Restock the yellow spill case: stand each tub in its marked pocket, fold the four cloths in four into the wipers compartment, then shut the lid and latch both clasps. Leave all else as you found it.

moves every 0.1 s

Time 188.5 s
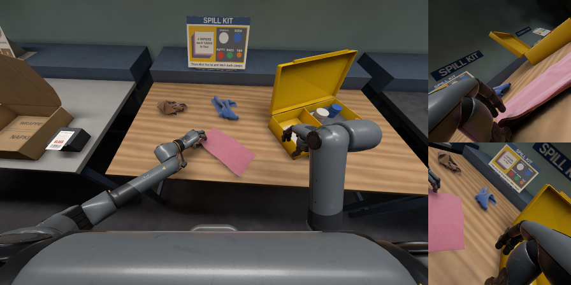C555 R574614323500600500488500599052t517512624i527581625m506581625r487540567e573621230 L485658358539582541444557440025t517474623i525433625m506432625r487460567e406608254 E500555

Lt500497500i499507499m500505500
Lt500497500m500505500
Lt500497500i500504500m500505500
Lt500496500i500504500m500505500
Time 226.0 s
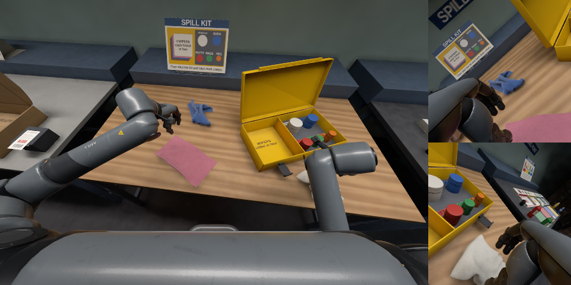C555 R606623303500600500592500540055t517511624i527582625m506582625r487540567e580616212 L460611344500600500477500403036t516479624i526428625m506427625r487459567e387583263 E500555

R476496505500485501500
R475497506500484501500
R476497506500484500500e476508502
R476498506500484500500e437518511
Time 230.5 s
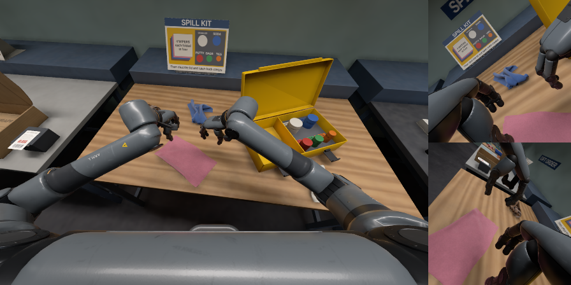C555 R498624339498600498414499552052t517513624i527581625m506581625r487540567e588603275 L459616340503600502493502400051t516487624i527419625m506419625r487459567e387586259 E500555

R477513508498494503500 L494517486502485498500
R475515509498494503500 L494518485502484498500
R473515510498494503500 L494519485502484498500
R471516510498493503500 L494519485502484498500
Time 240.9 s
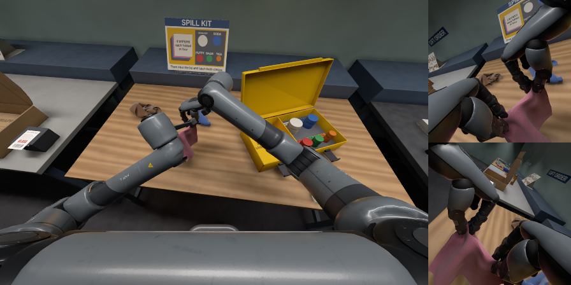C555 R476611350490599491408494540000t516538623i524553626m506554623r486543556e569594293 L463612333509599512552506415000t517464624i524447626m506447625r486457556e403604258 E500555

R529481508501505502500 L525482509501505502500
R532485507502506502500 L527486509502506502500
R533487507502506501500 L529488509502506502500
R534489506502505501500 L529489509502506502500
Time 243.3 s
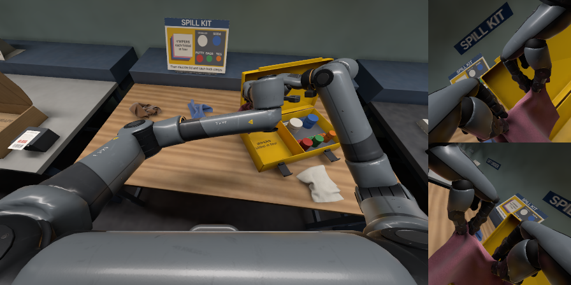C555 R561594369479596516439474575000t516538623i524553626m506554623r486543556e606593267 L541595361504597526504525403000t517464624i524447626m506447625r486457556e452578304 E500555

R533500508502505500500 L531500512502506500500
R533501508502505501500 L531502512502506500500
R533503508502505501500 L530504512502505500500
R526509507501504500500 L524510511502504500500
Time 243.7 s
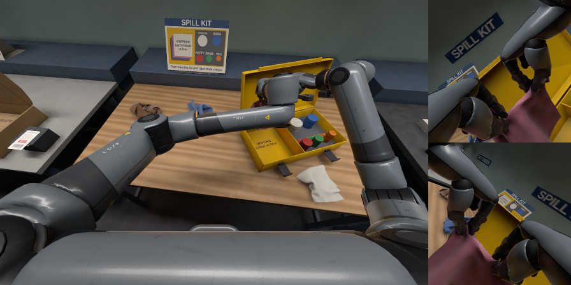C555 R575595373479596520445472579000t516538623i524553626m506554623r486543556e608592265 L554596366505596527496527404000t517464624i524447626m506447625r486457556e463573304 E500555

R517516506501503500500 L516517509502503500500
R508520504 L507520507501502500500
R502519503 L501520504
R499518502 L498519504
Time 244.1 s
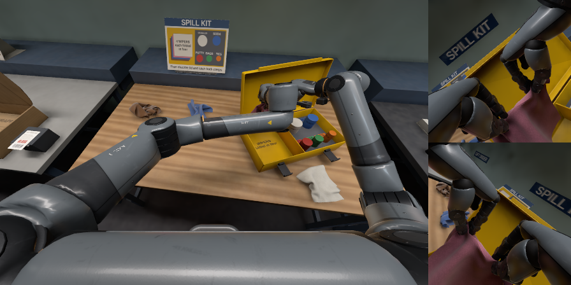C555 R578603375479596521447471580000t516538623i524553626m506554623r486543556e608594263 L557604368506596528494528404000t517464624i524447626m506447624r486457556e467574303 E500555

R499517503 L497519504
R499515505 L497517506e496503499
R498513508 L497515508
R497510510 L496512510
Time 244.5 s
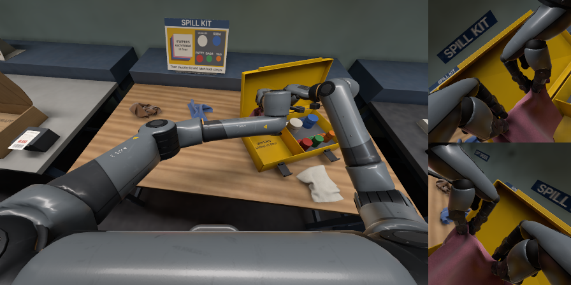C555 R577610378479596520447471580000t516538623i524553626m506554623r486543556e606596264 L556610371506596528494528404000t517464624i524447626m506447624r486457556e466576302 E500555

R497509510 L496511510
R497508508 L496509509
R498506507 L496508507
R499503504 L497505505
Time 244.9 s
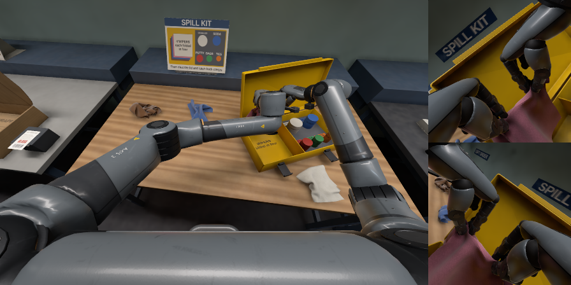C555 R576613381479596521447471580000t516538623i524553626m506554623r486543556e604596267 L555613374506596528494528404000t517464624i524447626m506447624r486457556e467576302 E500555

hold
hold
L499501500
hold
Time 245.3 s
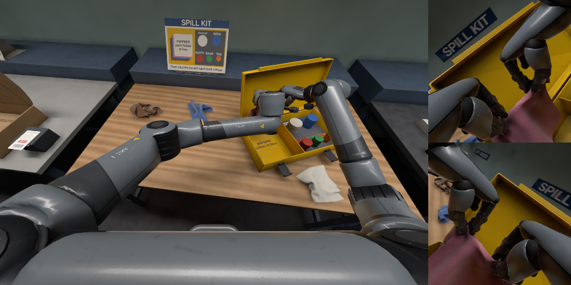C555 R576613381479596521447471580000t516538623i524553626m506554623r486543556e604596267 L555614375506596528494528404000t517464624i524447626m506447624r486457556e467577302 E500555

hold
hold
hold
hold
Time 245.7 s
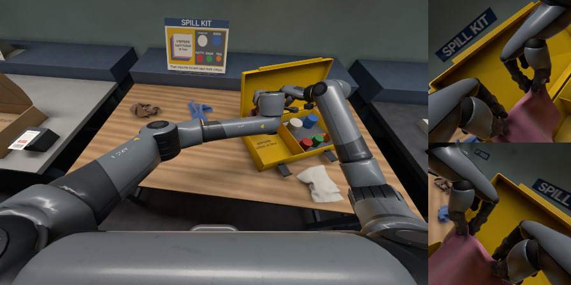C555 R576613381479596521447471580000t516538623i524553626m506554623r486543556e604596267 L555614375506596528494528404000t517464624i524447626m506447624r486457556e467577302 E500555

R501497498 L500497498
R502492495 L500493495499500500500
R504487491499500499500 L501487491
R504483488498500499500 L502483488498500500500
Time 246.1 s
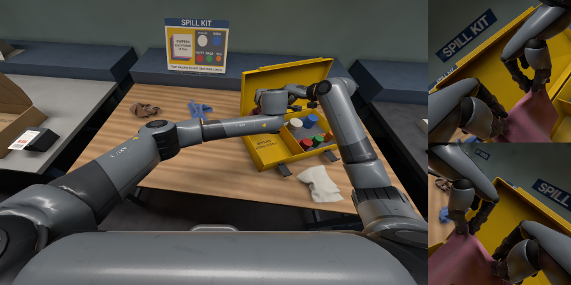C555 R577609378480596520447472580000t516538623i524553626m506554623r486543556e605595266 L556610372506596527494527404000t517464624i524447626m506447624r486457556e466576302 E500555

R506478485498500499500 L503479484498499499500
R507476482497499499500 L504478481498499499500
R509478477497499499500e509496490 L505479476497499500500e501495502
R510482473497499499500 L506483472497499500500e502496501
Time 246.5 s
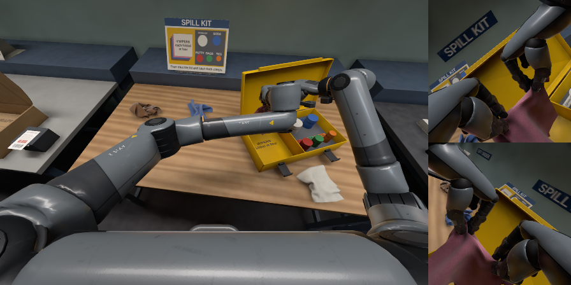C555 R580600370481597516446476580000t516538623i524553626m506554623r486543556e609593262 L559601363508597524495524403000t517463624i524447626m506447624r486457556e467575303 E500555

R511488470 L507489470497500500500e503500499
R511493468498500499500 L508494468498500500500e505503497
R511497467497500499500 L509497467498500500500e506505496
R512498467497500499500 L509499467498500500500e505499499
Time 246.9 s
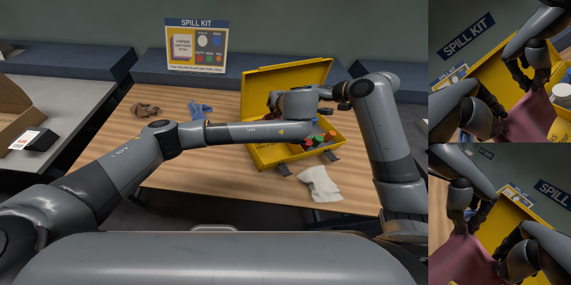C555 R584598356481597513446479581000t516538623i524553626m506554623r486543556e613594252 L563598349509597521495521402000t517463624i524447626m506447624r486457556e468575302 E500555

R511499467497500500500 L509500467497500500500e504490503
R511499467 L509499466e504485504
R511499467498500499500 L508500466498500500500e506487503
R511499466497500499500 L509500466498500500500e507485503
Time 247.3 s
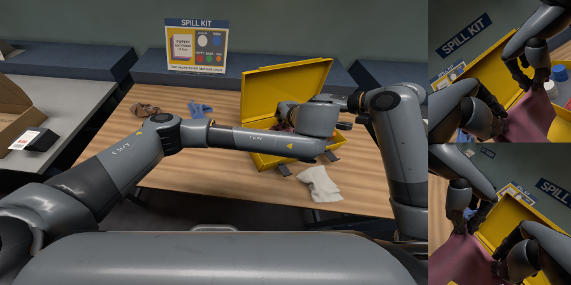C555 R588598342482598511446481582000t516538623i524553626m506554623r486543556e614595240 L567599335509598518496519402000t517463624i524447626m506447624r486457556e470571303 E500555

R511499467497499499500 L509499467497500500500e508482503
R511499467497499499500 L509499467e509479503
R511499467 L509500466498500500500e511477502
R511499467498500499500 L509500466497500500500e511476501
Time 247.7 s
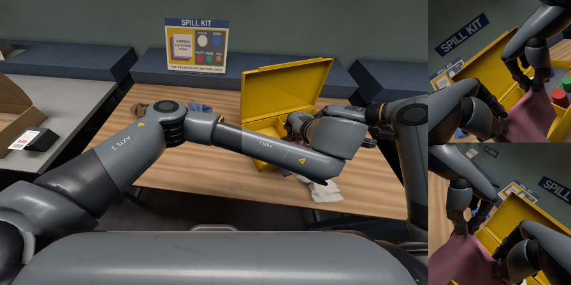C555 R593598327483598508445484582000t516538623i524553626m506554623r486543556e613596228 L571598321510598515496516401000t517463624i524447626m506447624r486457556e475562304 E500555

R511500467497500499500 L509501466497500500500e513476499
R510503469497500499500 L509504468497500500500e514478497
R508510476496500499500 L507511475496500499500e509482498
R506517484495500498500m500495498 L504518484496500499500e504489499
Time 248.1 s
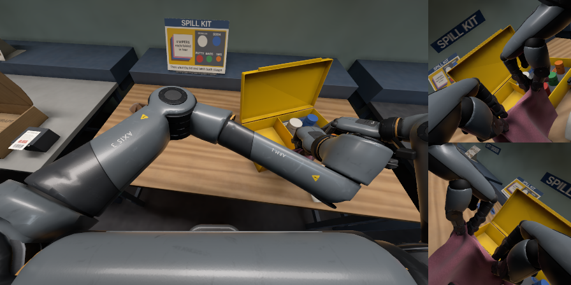C555 R596601316484599503446488583000t516538623i524553626m506554623r486543556e611597218 L575602309511599511496511401000t517463624i524447626m506447624r486457556e480553304 E500555

R503519493495499498500 L501520493495500499500e502493500
R501519499496499499500 L500520498495500499500e500489501
R500518502497500499500 L498519502496500499500e498489502
R500517504497500499500 L498517504497501499500e497489502
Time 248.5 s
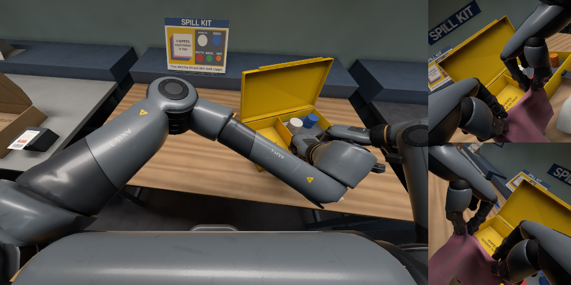C555 R596608315485599498445494583000t516538623i524553626m506554623r486543556e610597216 L575609308513599505496506400000t517463624i524447626m506447624r486457556e481549303 E500555

R498513509498500499500 L496513509
R496508515499500499500 L495509514499500500500
R495505517 L494507517
R496504518 L494506518
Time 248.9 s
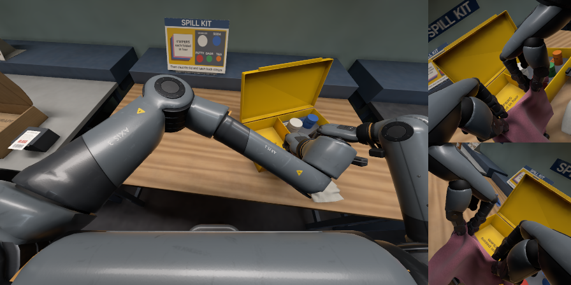C555 R595613321486599496445496583000t516538623i524553626m506554623r486543556e611597220 L573613314513599504496504400000t517463624i524447626m506447624r486457556e478549304 E500555

R496504518 L494505517
R495503517 L494504516
R496504517 L493504517
R495504518 L493505518e494498503
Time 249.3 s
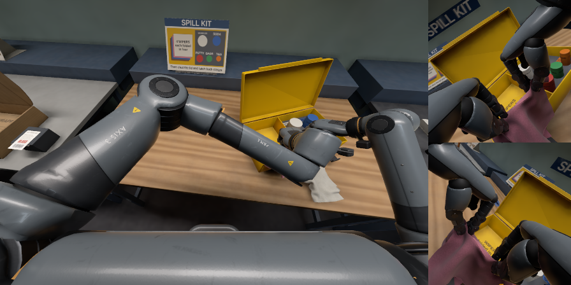C555 R593614327486599496445496583000t516538623i524553626m506554623r486543556e612597227 L571615320513599504496505400000t517463624i524447626m506447624r486457556e475550306 E500555

R495503518 L494505518
R496503518 L494505518
R496504517 L494505517
R496505517 L494506517
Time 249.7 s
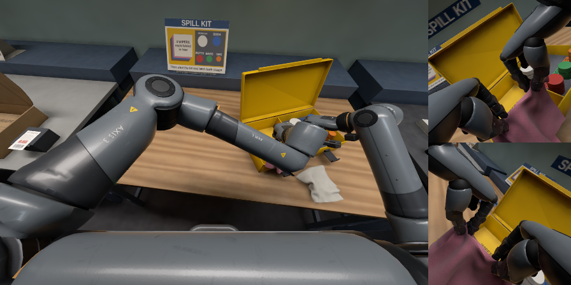C555 R590616335486599495445496583000t516538623i524553626m506554623r486543556e613597233 L569617328513599504496504400000t517463624i524447626m506447624r486457556e473550307 E500555

R496506517 L494507516499500500500
R496508516500500499500 L494509516
R496510515 L494511515499500500500
R497511514499500499500 L494512514499500500500
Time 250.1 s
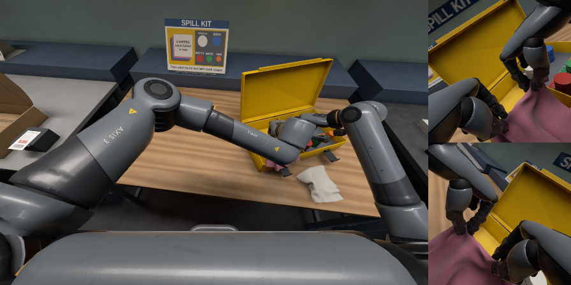C555 R588620341487599495445497583000t516538623i524553626m506554623r486543556e612597239 L567621334513599503496503400000t517463624i524447626m506447624r486457556e471552307 E500555

R497512513 L495513513499500499500
R497512512 L496514511499500499500e499504501
R498512510499500499500 L496513510498500500500
R498511510 L496512510
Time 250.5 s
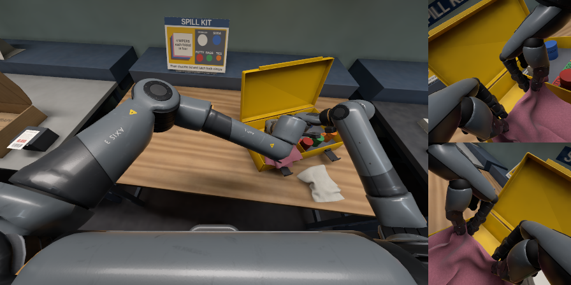C555 R587624346487599493445499583000t516538623i524553626m506554623r486543556e611598244 L566625339514599501496501400000t517463624i524447626m506447624r486457556e470553308 E500555

R498511510499500500500 L496512511499500500500
R498512510499500500500 L496513509499500499500
R498510509 L496511508499500499500
R499507507500500499500 L497509506499500500500
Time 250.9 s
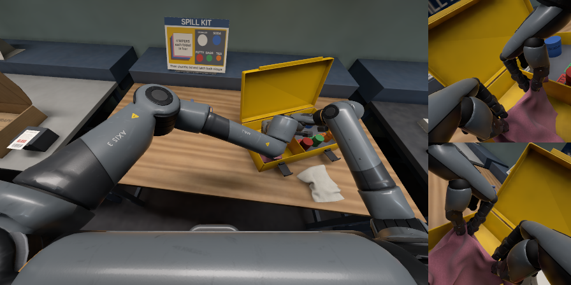C555 R586629351487599491445500583000t516538623i524553626m506554623r486543556e610598248 L564630344515599499496500400000t517463624i524447626m506447624r486457556e469556307 E500555

R500504503 L498505504
hold
hold
hold
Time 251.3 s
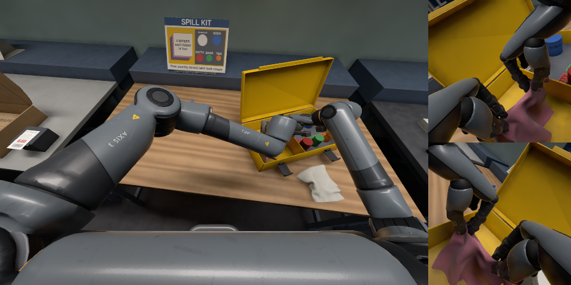C555 R585630351488599491445501583000t516538623i524553626m506554623r486543556e610598249 L564631344514599499496499400000t517463624i524447626m506447624r486457556e469556307 E500555

hold
hold
hold
hold
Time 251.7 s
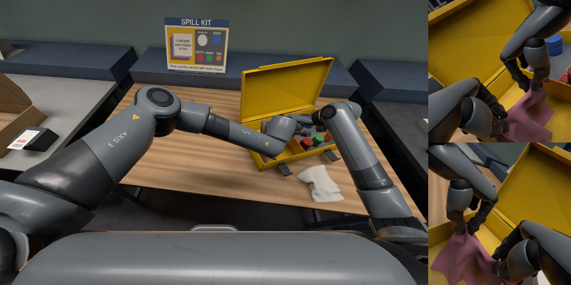C555 R585630351488599491445501583000t516538623i524553626m506554623r486543556e610598249 L564631344514599499496499400000t517463624i524447626m506447624r486457556e469556307 E500555

hold
hold
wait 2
R501495499 L499496498
R502491497500501500500 L500492497
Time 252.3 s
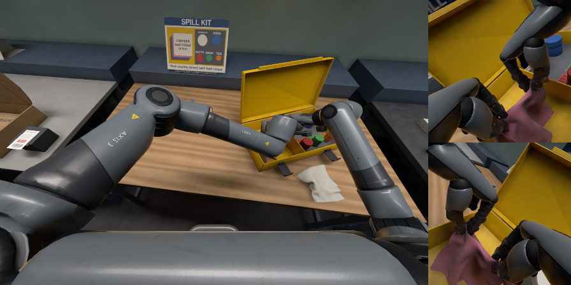C555 R586629351488599491445501583000t516538623i524553626m506554623r486543556e610598249 L564630344515599499496499400000t517463624i524447626m506447624r486457556e469556307 E500555

R503485495 L501486495
R504481494 L501482493500501500500
R504479492 L502480492e498488502
R505479489500501499500 L503480490e501485501
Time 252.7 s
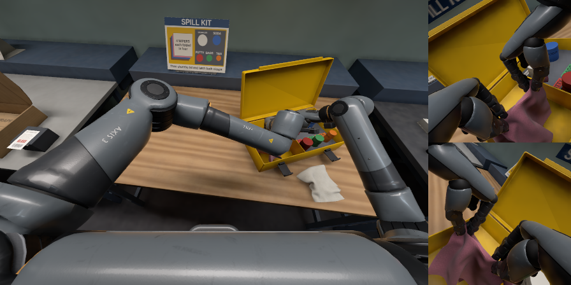C555 R587623348488599491445500584000t516538623i524553626m506554623r486543556e612597247 L565623341515599499495500400000t517463624i524447626m506447624r486457556e468553308 E500555

R506482486499501499500 L504483486499500500500
R507487482 L505488482498501500500
R507493481498500500500 L505495481
R506497482 L504498482499500500500
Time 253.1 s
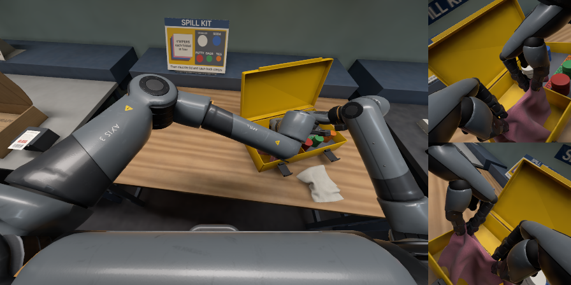C555 R589618340488599490446502584000t516538623i524553626m506554623r486543556e614595242 L568619334515599497495498400000t517463624i524447626m506447624r486457556e470550308 E500555

R506499483498500499500 L504500482498500500500
R506500483 L504500483
R506499483 L504500483498500500500
R506500483498499500500 L504501482
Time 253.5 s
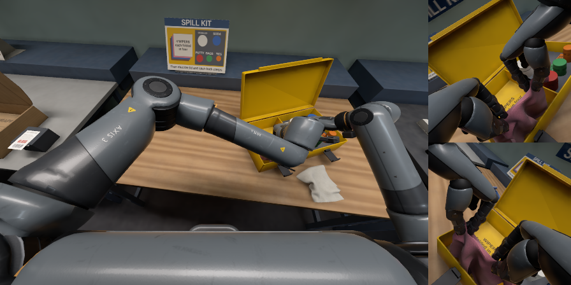C555 R591618333489599488446504584000t516538623i524553626m506554623r486543556e614595235 L570619326515599495495495400000t517463624i524447626m506447624r486457556e471551307 E500555

R506503485 L504504484499500499500
R505506488499500499500 L503507487499500499500
R503508494 L501510493e502501499
R501510499 L499511499
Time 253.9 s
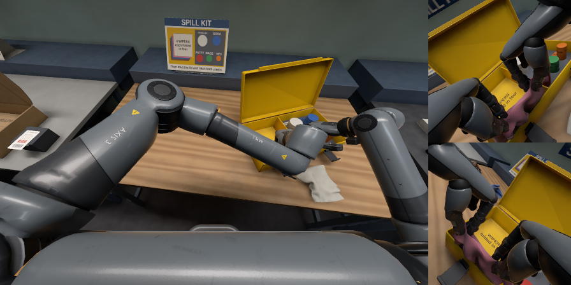C555 R593620329489599487446505584000t516538623i524553626m506554623r486543556e614595230 L571621322516598494495495400000t517463624i524447626m506447624r486457556e473552307 E500555

R500510504 L498511504
R499508507 L497509506
R498506510 L496507509
R497504512 L495506513
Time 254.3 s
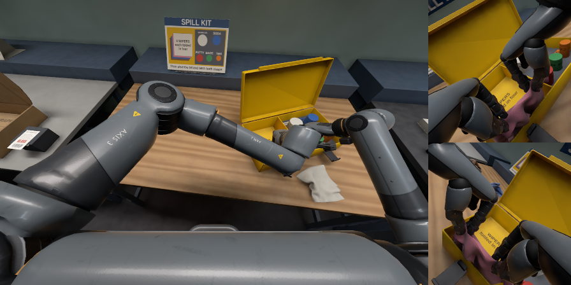C555 R592624332489598487446506584000t516538623i524553626m506554623r486543556e613596232 L570624325516598494495495400000t517464624i524447626m506447624r486457556e472553307 E500555

R497503514 L495505514
R497504515 L494505514
R496505515500500500500 L494506514
R496506514 L495507514
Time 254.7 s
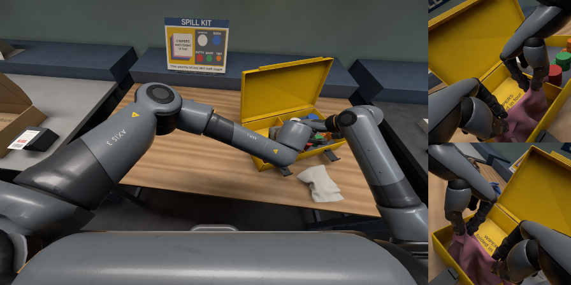C555 R590626338489598486446506584000t516538623i524553626m506554623r486543556e613596238 L569627331516598494495494400000t517464624i524447626m506447624r486457556e471554307 E500555

R497507514 L495508514
R497507514 L495509513
R497509513 L495510513
R497510512 L495511514e500501500
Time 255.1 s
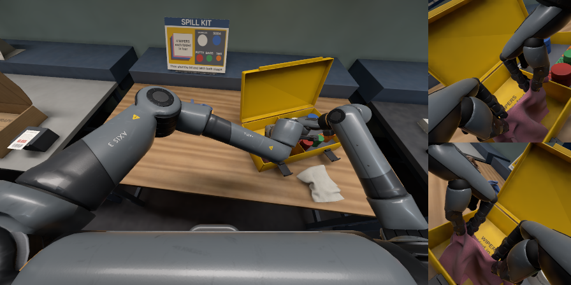C555 R588630343489598486446506584000t516538623i524553626m506554623r486543556e612597243 L567630337516598494495495400000t517464624i524447626m506447624r486457556e470556307 E500555

R497510513 L495512513
R497511514 L495511513
R497511514 L494512514
R497511513 L495512514
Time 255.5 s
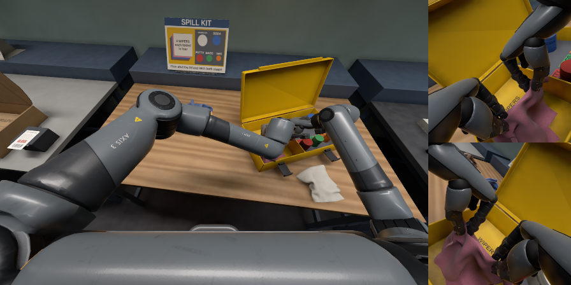C555 R587634348489598486446506584000t516538623i524553626m506554623r486543556e610598248 L565635342516598494495495400000t517464624i524447626m506447624r486457556e470558307 E500555

R497511513 L495512513
R497511514 L495512513
R497511514 L494513513
R497511514 L495513513
